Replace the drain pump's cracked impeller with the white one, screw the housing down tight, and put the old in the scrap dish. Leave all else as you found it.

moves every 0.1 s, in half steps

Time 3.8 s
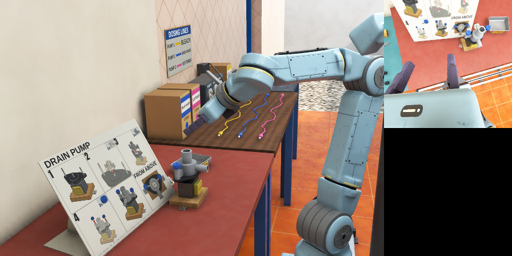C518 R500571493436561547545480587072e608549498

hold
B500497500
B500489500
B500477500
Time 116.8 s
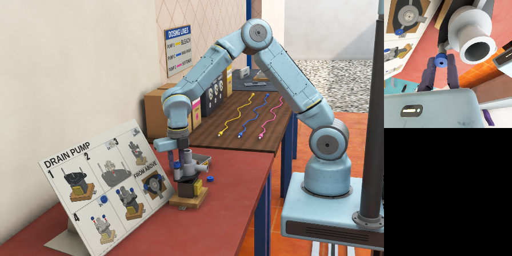C518 R484624542500600500594500533023e547527569

R502502488500608500500
R502502488500608500500
R499502489500610500500
R498502490500608500500
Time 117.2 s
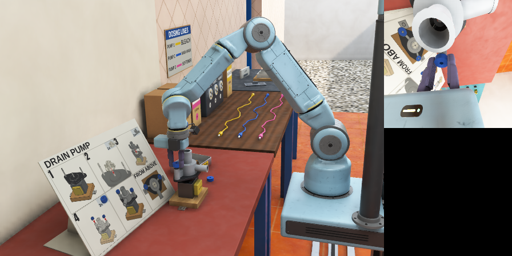C518 R484624540500600500588500453023e548526561

R495502491500610500500
R495502491497610500500
R494502492497610500500
R492502494498610499500
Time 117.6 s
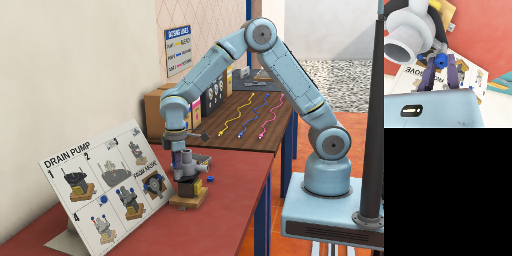C518 R482624538500600500523500403023e547525553

R493502496498614499500
R491502498498614499500
R493502499497614500500
R493502502497618500500
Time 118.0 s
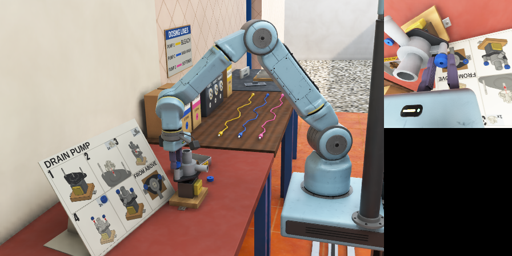C518 R480624539500600501440501420023e547526546

R495502503497616500500
R496502505497616500500
R498502506497616500500
R501502506497616500500e501502480
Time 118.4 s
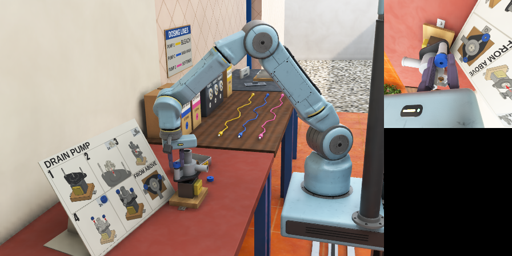C518 R479624541500600501401501485023e546527539

R502502507497616500500
R503502505496616502500
R505502504499604502500
R503502500499560502500
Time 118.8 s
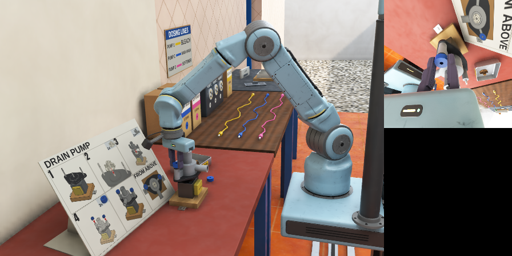C518 R480624543501600500432500574023e547528534

R500502497499518502500
hold
hold
R497502500499498502510
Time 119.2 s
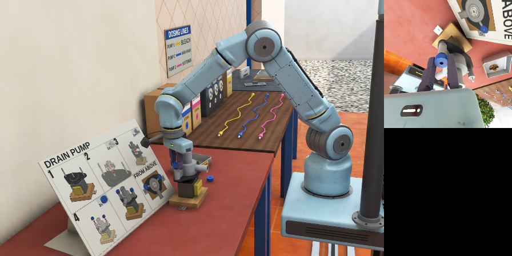C518 R480624544500600500439500579023e547528533

R496502502500490500500
R493502499500452500500
R491502492500412500500
R493500489500394500500
